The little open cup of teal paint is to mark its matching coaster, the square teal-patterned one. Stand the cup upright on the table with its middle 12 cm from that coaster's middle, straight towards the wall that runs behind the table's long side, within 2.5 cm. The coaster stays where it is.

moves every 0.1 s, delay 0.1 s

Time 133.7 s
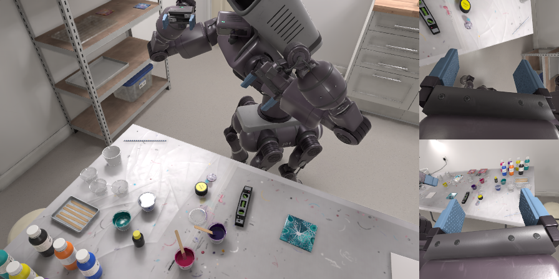C544 R467622529487506401401503513094e431688605 L535645442434573482441466573094e623675439

hold
L496502498
L490505494499500499500
L481509488
L473512483498499498500
L465514478497498497500
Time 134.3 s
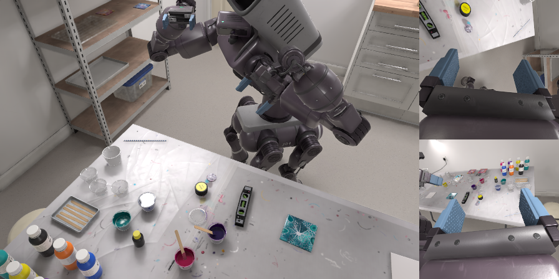C544 R467622529487506401401503513094e431688605 L528649438436574480440468573094e620673435

L458516474497498497500
L454517472497498497500
L453516471496499497500
L453515471496499497500
L452515471496498497500
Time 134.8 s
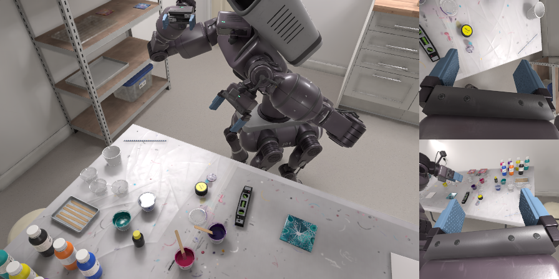C544 R467622529487506401401503513094e431688605 L505657423441577474437476573094e607663424

L452515471496498496500
L452515471496498496500
L452515471497498497500
L452515471497498497500
L452516471497498497500
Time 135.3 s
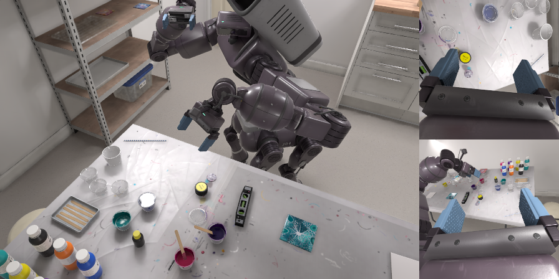C544 R467622529487506401401503513094e431688605 L480665408448579468433484572094e587653414

L453516471496498497500e457480490
L453517470496498497500
L453518471496498496500
L454520471497499496500
L455522471497499497500
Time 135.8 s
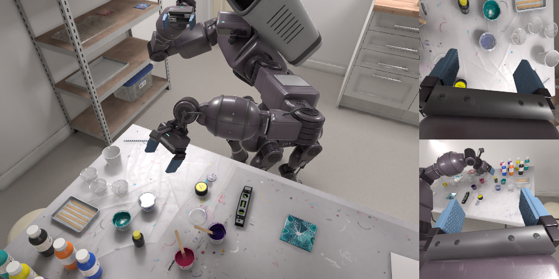C544 R467622529487506401401503513094e430688605 L456675393454580462430494571094e564645409

L457526472497498497500
L459530473497498497500
L465531477497499498500
L474530481498499499500
L483526487
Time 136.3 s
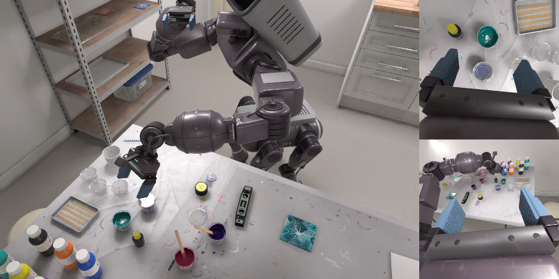C544 R467622529487506401401503513094e430688605 L437689381459581458428500569094e542642411

L490521492500500500500
L495513496
hold
hold
L500501500500500500497
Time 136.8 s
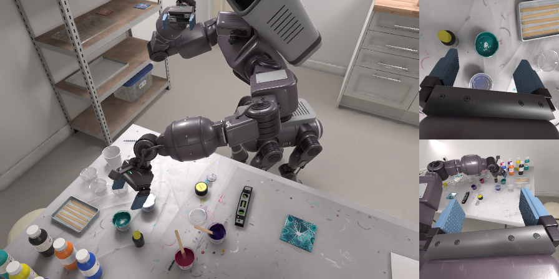C544 R467622529487506401401503513094e431688605 L434695378459581458428500570094e538642411

L499506496
L497512492
L494520488500500500496
L491526486
L489529485500500500497
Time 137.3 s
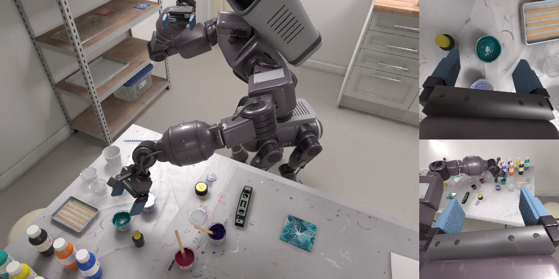C544 R467622529487506401401503513094e431688605 L432703374459581458428500570090e533643412

L489528486
L490523489500500500497
L492519491
L493514493500500500497
L495510495
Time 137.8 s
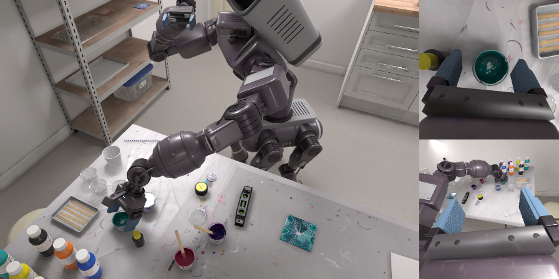C544 R467622529487506401401503513094e431688605 L427714368459581458428500570081e523646415

L498505498500500500497
L500501499
L500499500499500500497
L500500500
L500500500500500500497
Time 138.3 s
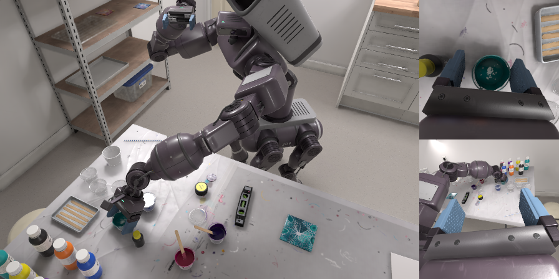C544 R467622529487506401401503513094e431688605 L427715368459581457428501570075e522646415

L500500500
L500500500500500500497
L500500500500500500500
L500500500500500500497
hold
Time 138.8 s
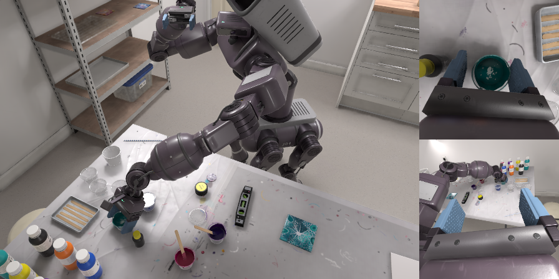C544 R467622529487506401401503513094e431688605 L427715368459581457428500570066e522646415

L500500500500500500497
hold
L500500500500500500497
hold
L500500500500500500497
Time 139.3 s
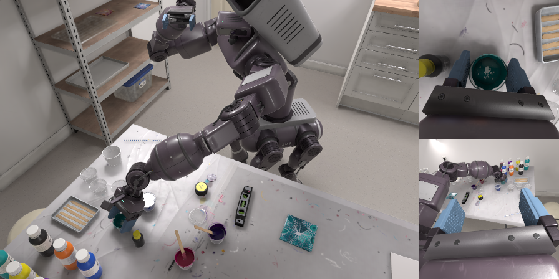C544 R467622529487506401401503513094e431688605 L427715368459581457428500570060e522646415

hold
L500500500500500500497
hold
hold
hold
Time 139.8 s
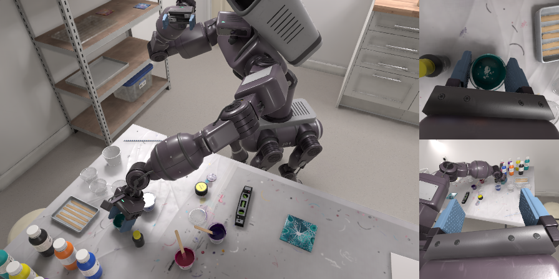C544 R467622529487506401401503513094e431688605 L427715368459581457428500569055e522646415

hold
L500494500
L500486500
L501474500
L503465499
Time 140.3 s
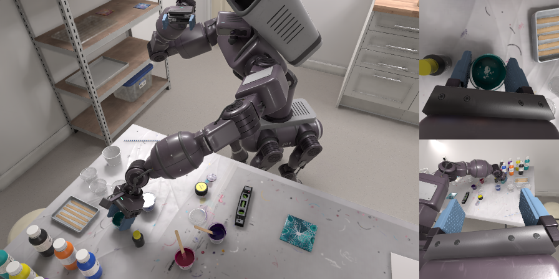C544 R467622529487506401401503513094e430688605 L427710368459581457428500570055e524645415

L506460498
L509461498
L511469497
L511478496
L506489498
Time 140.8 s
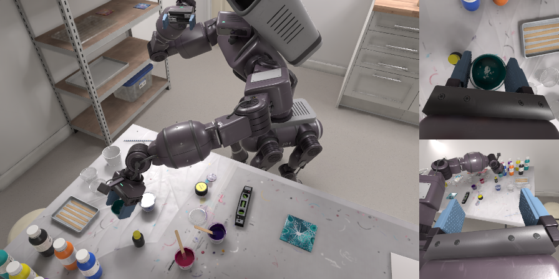C544 R467622529487506401401503513094e431688605 L432693366459581458428500569055e532642413

L502495499
hold
L500500500
L501500500
L506499499500499500500
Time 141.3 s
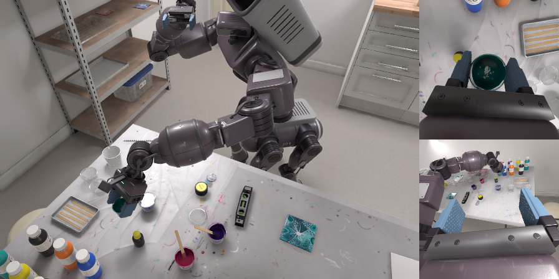C544 R467622529487506401401503513094e431688605 L432692366459581458428500569055e533642412

L513498496500498500500
L523496494500496500500
L530494492500495500500
L540494489500494500500
L547494487500493500500e541503496
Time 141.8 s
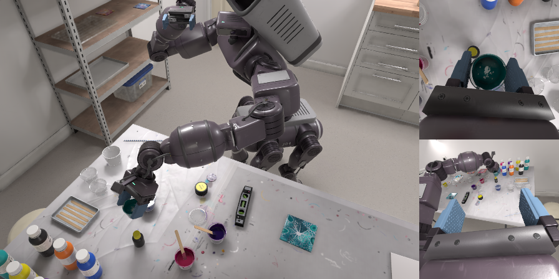C544 R467622529487506401401503513094e431688605 L445689363462581455423500564055e545643410

L552496486500491500500e544501498
L554496486500491500500
L555499485500491500500
L554499484500491500500
L555499485500491500500
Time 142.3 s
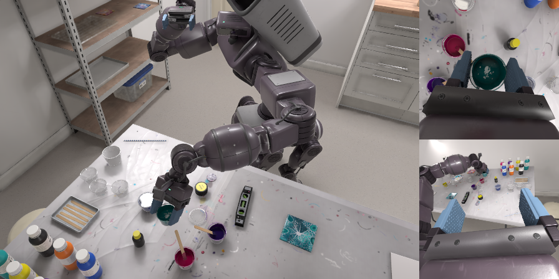C544 R467622529487506401401503513094e431688605 L473688355470581449414500551055e568645410

L555500486501491500500e540503507
L555501485500491500500e539502509
L555500485500492500500e536501510
L555500485500492500500e535504511
L555500485500491500500e533503512
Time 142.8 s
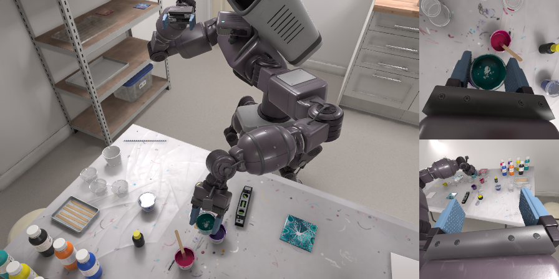C544 R467622529487506401401503513094e431688605 L502688348478581445407500538055e588647415

L555500485500491500500
L555500485500491499500
L555500485500491499500
L555500485500491500500
L555500486500491500500
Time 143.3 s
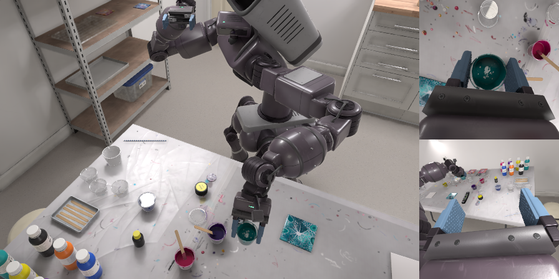C544 R467622529487506401401503513094e431688605 L530688341487581442402500522055e604649422

L554502486500491500500
L552510486500492500500
L549520487500493500500
L538532490500495500500
L525539493
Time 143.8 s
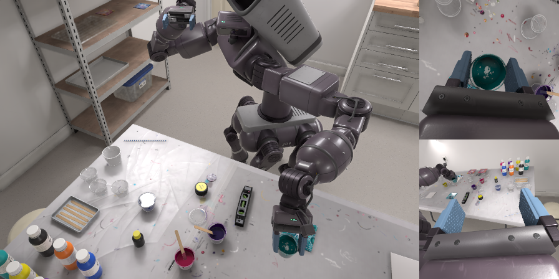C544 R467622529487506401401503513094e431688605 L554694335494581441400500510055e612651428

L512541497
L505538499
L501531500
L499525500
L499518501
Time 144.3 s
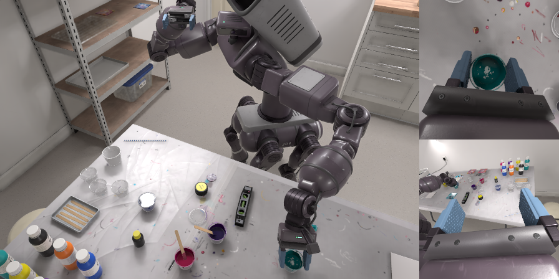C544 R467622529487506401401503513094e431688605 L559714333495581441400500509055e614660428

L499511501
L500505501
L500505500
hold
hold
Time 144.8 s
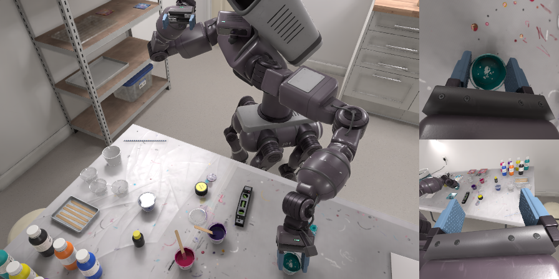C544 R467622530487506401401504513094e431689605 L559715333495580441400500509055e613661428

L500505500501500500516
hold
hold
hold
hold
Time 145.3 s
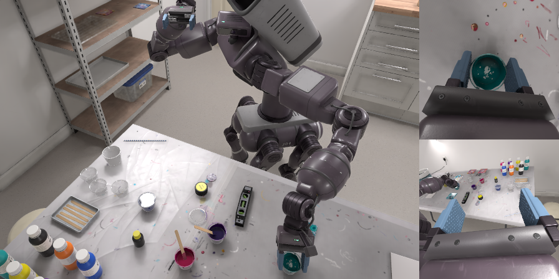C544 R467622529487506401401504513094e431689605 L559717333495581441400500509068e613661428

hold
L500498501
L500494503
L501489505
L501479509
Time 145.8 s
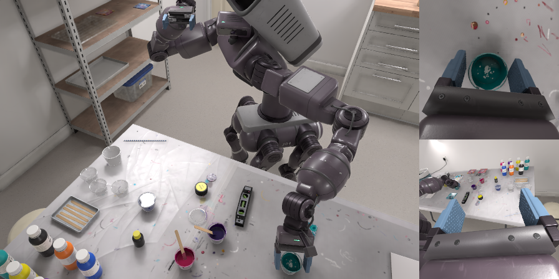C544 R467622529487506401401503513094e431688605 L559715334495581441400500509071e614660429

L502473512500500500522
L501465516
L502460519
L502457520
L502459519
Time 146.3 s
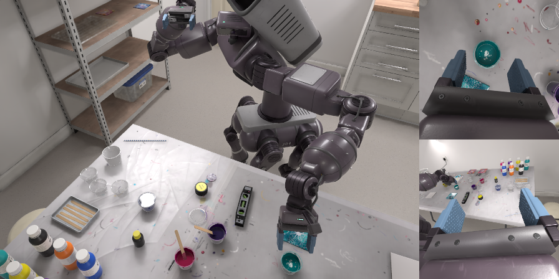C544 R467622529487506401401503513094e431688605 L560696343495581441400500509083e620651435

L502464517
L502470515
L501477511
L501484508
L500491504
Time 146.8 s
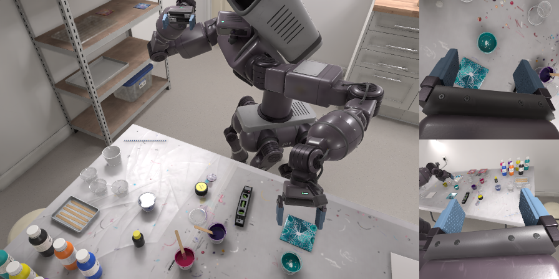C544 R467622529487506401401503513094e431688605 L561682350495581441400500509093e624644439

hold
hold
hold
hold
hold
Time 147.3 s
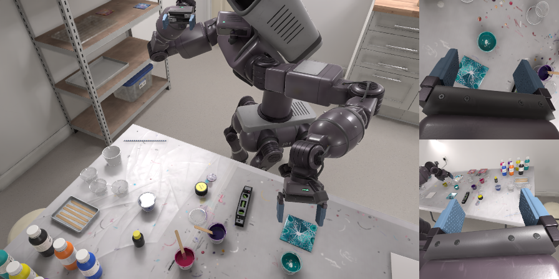C544 R467622529487506401401503513094e431688605 L561681350495581441400500509093e624644440

hold
hold
hold
hold
hold
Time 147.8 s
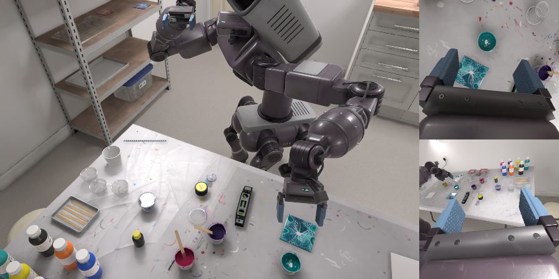C544 R467622529487506401401503513094e431688605 L561681350495581441400500509093e624644440

hold
hold
hold
hold
hold
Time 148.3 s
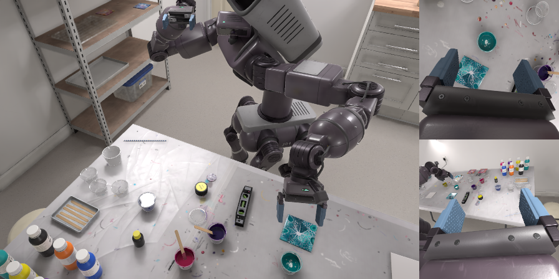C544 R467622529487506401401503513094e431688605 L561681350495581441400500509093e624644440

hold
hold
hold
hold
hold
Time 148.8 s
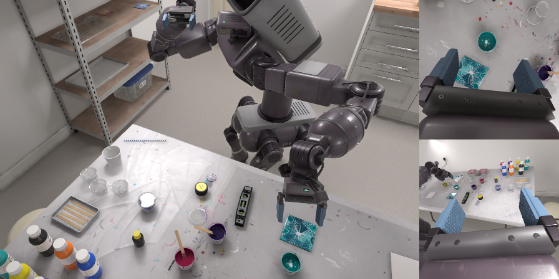C544 R467622529487506401401503513094e431688605 L561681350495581441400500509093e624644440

done
